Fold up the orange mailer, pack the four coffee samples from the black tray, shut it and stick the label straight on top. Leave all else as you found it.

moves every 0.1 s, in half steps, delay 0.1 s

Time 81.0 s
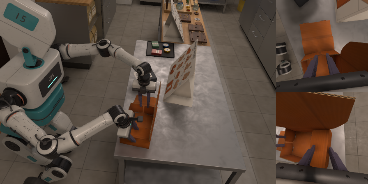C542 R507739434532591525480532408055e419697384 L520738488508600498597491478033e459674540

R503522496464500509500
R501522492467500507500
R501516494479500503500
R500508498492500501500
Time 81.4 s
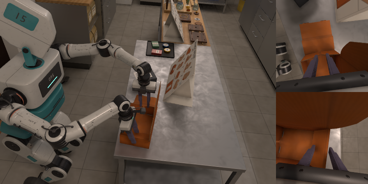C542 R507743434527596501479507403055e426692394 L520738488508600498597491478033e459674540

hold
hold
R499518494494500503472
R497530490490500503500
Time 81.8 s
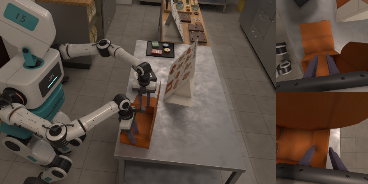C542 R507743433527596499479505402055e426692395 L520738488508600498597491478033e459674540

R497534490494500503500
R500528488
R499516492
hold
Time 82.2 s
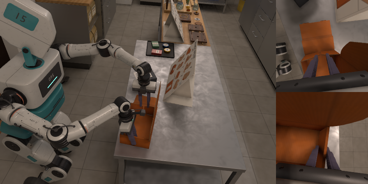C542 R506749432526597495479500402028e426693395 L520738488508600498597491478033e459674540

R501506496
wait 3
R501506490500500500472
R500504486
R498502486
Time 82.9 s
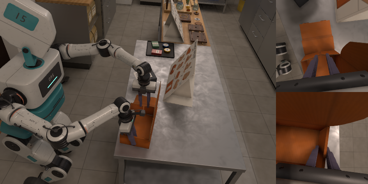C542 R506749432526597495479501402028e426694395 L520738488508600498597491478033e459674540

R500502488
R501500490
R501500494
hold
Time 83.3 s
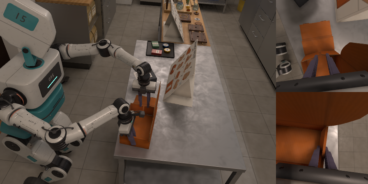C542 R506748430526597496478501402015e425694393 L520738488508600498597492478033e459674540

hold
R503506505500500500497
R503512505
R503518505
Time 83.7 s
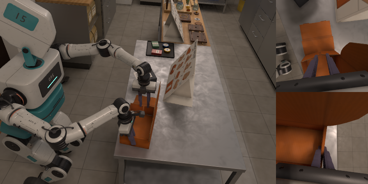C542 R506748429525597494479500402008e425693394 L520738488508600498597492478033e459674540

R503524505
R503528505502500500508
R503532505
R503526505
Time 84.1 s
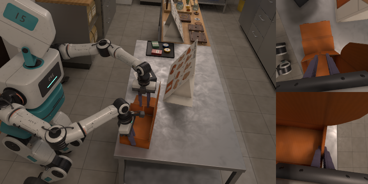C542 R506749429526596494479500402009e425694394 L520738488509600498597491478033e459674540

R503518505502500500508
hold
hold
R501508504502500500490 L500508500500500502481
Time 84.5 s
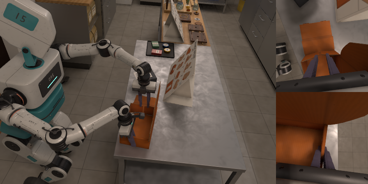C542 R506752429526596494479500402010e425695393 L520738488508600498597491478033e459674540

L500488500500502502500
R501506504 L500456502500504502500
L503430510502512500500
L507446535505536495500
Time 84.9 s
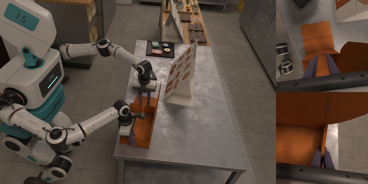C542 R506752429526596494479500402009e425695393 L520734488507600498597493476031e459672539

L512474558507562491500
L514490571509572491500
L515498569511574491500
L513502568512576490500
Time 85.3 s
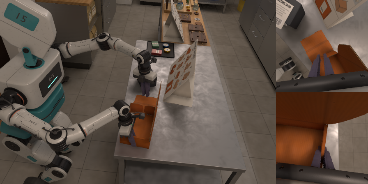C542 R506752429526596495479500402009e425695393 L522725499512599500579490440014e458667550

L513502568512576490500
L514508571511574491500
L514520571511572491500
L515546567509564493500
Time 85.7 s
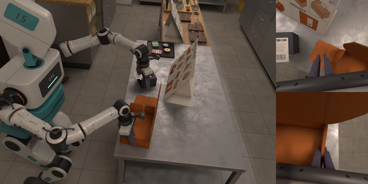C542 R506752429526596495479500402009e425695393 L525726515520598499532493406014e456668566

L514568560507554493500
L511576550505542495500
L510570542505532497500
L508552529505520497500
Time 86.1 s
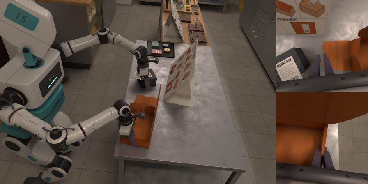C542 R506752430526596495479500402009e425695393 L527739528524597495490498401014e453675579

L504534517502512498500
L501516508500506500500
hold
L502500500500500500500
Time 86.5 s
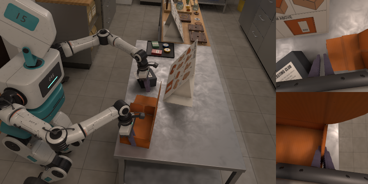C542 R506752430526596495479500402009e425695393 L528747533525597494479500402014e452679583

hold
L500504498
L500514498e500496498
L500526500
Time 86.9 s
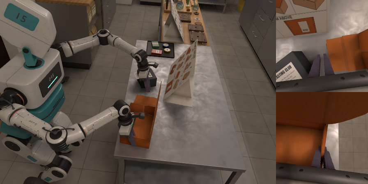C542 R506752430526596495479500402009e425695393 L529748533525597494479500402014e452679583

L498532498
L499534494
L497520490
L498506486
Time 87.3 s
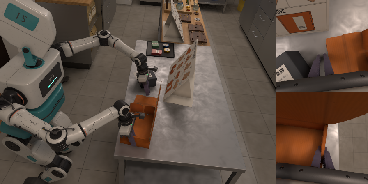C542 R506752430526596495479500402009e425695393 L528754532525597494479500402014e453681582

L496504483500500500500
L496504483
L497504490500500500500
L499504492
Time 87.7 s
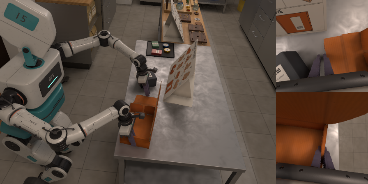C542 R506752429526596495479500402009e425695393 L528754530526597495479501402012e453681581

L499496492
L499486492494500501500
L499470490488500502500
L500458488481502503500
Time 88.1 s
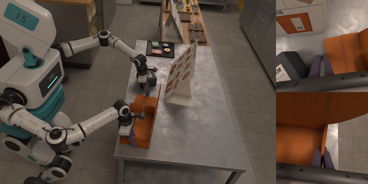C542 R506752429526596494479500402009e425695393 L528752529525597493479499402013e453680581

L497444481477502505500
L496436473477500505500
L493432465479500505500
L492434458481500503500
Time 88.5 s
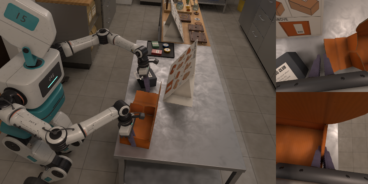C542 R506752429526596494479500402009e425695393 L527740526522595479479483404013e451679584

L490444454484500502500
L492456458488500502500
L494474473
L499494492
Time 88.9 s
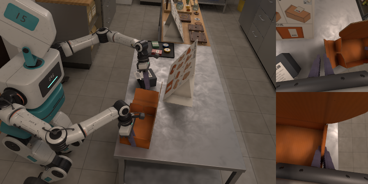C542 R506752429526596494479500402009e425695393 L525729517520593469480473406013e451676583

L508522529506500499500
L515546563514500498500
L515566569521500495500
L514578560525500493500
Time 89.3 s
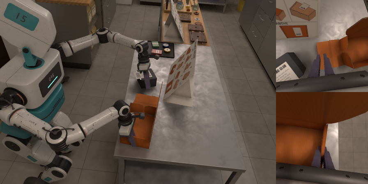C542 R506752429526596495479500402009e425695393 L527735526521595476480481404014e451677584

L507576537523500495500e505510497
L504564515519500497500
L502536502
hold
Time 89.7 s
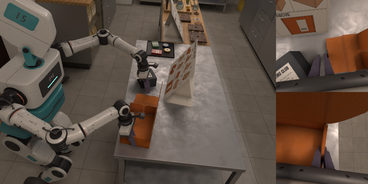C542 R506752429526596495479500402009e425695393 L528750532524597491479496402014e452680584

hold
L500500500
L500502498
L499508490
L499514480496502501500
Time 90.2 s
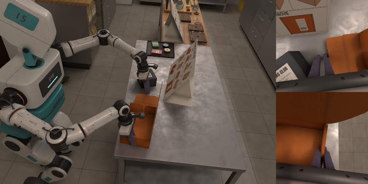C542 R506752430526596495479500402009e425695393 L528751532525597491479496402014e452680583

L497502477481502503500
L497482481469500506500
L497464479465500507500
L495454477464502509500
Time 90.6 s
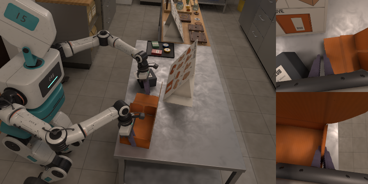C542 R506752429526596495479500402009e425695393 L528751529523596482479487403013e451683586

L494448471462502509500
L493446463462500509500
L489442450465500507500
L486444441467502507500
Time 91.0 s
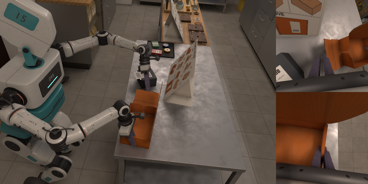C542 R506752429526596494479500402009e425695393 L527739524516587454481457412013e449684589

L491466460479502505500
L498490486
hold
hold
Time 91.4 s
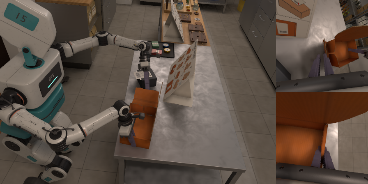C542 R506752429526596494479500402009e425695393 L525731516513579441482443420013e449685589

L495492479500500500540
L490484458500500500540
L487484438500500500540
L484490425500500500539
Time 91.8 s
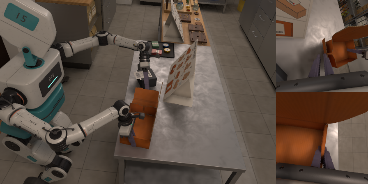C542 R506752429526596494479500402009e425695393 L524729511513579441482443420016e450684588

L485502423e514488472
L485516431
L488526442
L489534450
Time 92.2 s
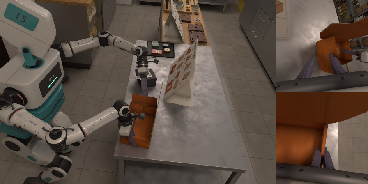C542 R506752429526596494479500402009e425695393 L520729495514579441482443420055e453682582

L490536458
L491536464504500501500
L493526475514500498500
L496520485529500494500
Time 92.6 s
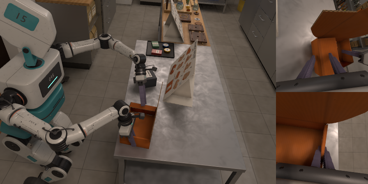C542 R506752429526596494479500402009e425695393 L518736486514580441482444419055e455684578

L499514494535500493500
L501514496538500491500
L500518498538500491500
L500520498535500493500
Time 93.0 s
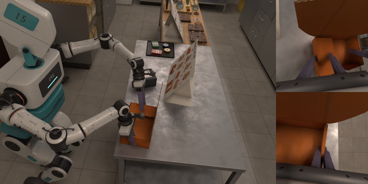C542 R506752429526596494479500402009e425695393 L518739483518591462480465408055e458678567

L503522505535500493500
L503520508533500493500
L503514506521500495500
hold
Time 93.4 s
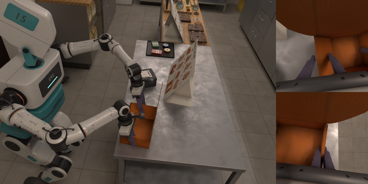C542 R506752429526596495479500402009e425695393 L518743484524596486478491403056e459673555

hold
R500504502500500502500 L502504502502500500500
hold
hold
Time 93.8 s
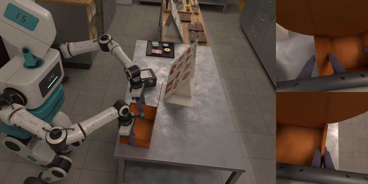C542 R506752429526596494479500402009e425695393 L518743484524596489478495402056e459673553

L503516505506502499472
L507528507510502497500
L507532509
R500504500 L505526511
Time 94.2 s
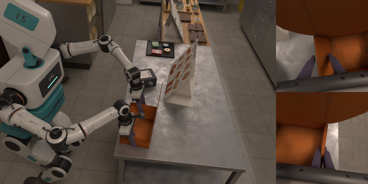C542 R506752429526596494479500402009e425695394 L518746485525597493477499403056e459673551

L503516508
hold
hold
hold
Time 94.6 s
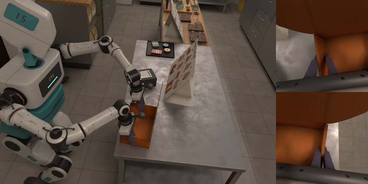C542 R506752430526596494479500402009e425695394 L519749486526596494478500403028e460675552

hold
L503504508502500500490
L502504512502500500490
L504502515502500500490
L504500513
L503500510504500501490
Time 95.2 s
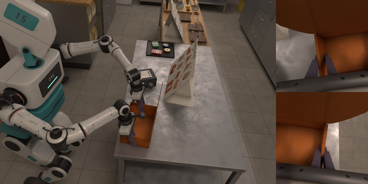C542 R506752430526596495479500402009e425695394 L519749487525596492478498403024e460675553

L503498508504500499490
L503498506504502499490
L503500506504502499490
L501502504504500499490
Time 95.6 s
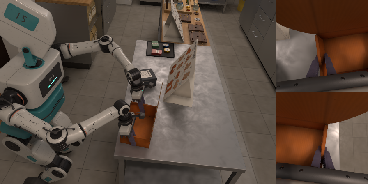C542 R506752430526596495479501402009e425695394 L519748487525597493478499403019e460675553

L502502502504500499491
L502502502504502499492
L502502502502502500493
L500502500502502500494
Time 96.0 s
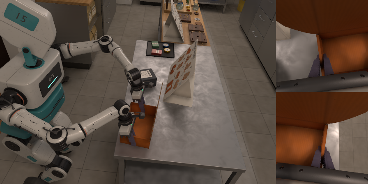C542 R506752430526596494479500402009e425695394 L519748488525597494478499403011e460675553

L500502498502500498495
L500502498502500498495
L500502498500502500500
hold
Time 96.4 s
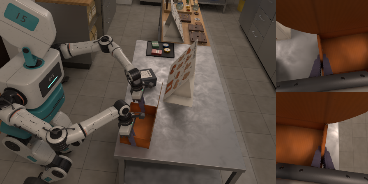C542 R506752430526596494479500402009e425695394 L519748488525597495478501402009e460674553

hold
L500506498500500500508
L500512498
L500518498
L500524498
L500526498
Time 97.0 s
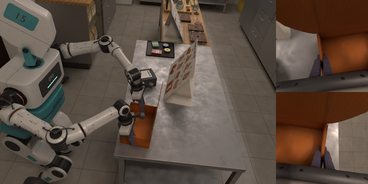C542 R506752430526596494478500402009e425695394 L519749488526597495478500402010e460675553

L498522498500502500508
L498520498
hold
hold
